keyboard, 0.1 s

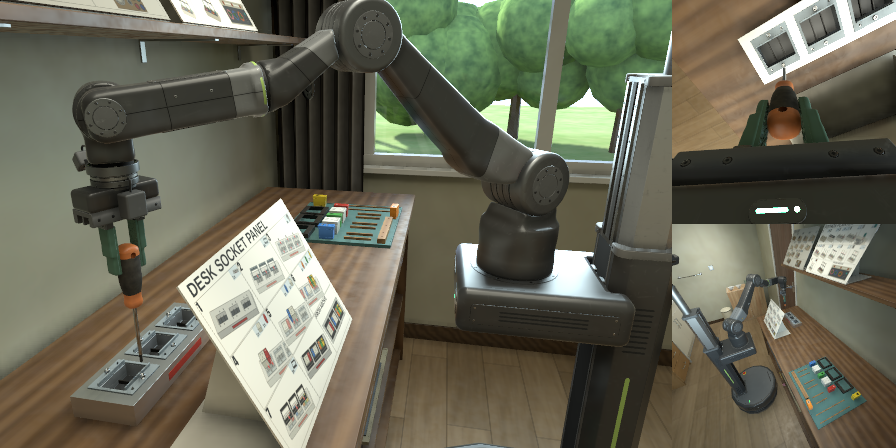R -314 293 694, 0 100 0, 55 0 83, 31. Base. Camera 541, 0 32 95, 100 0 0

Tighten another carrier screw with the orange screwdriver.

> x9
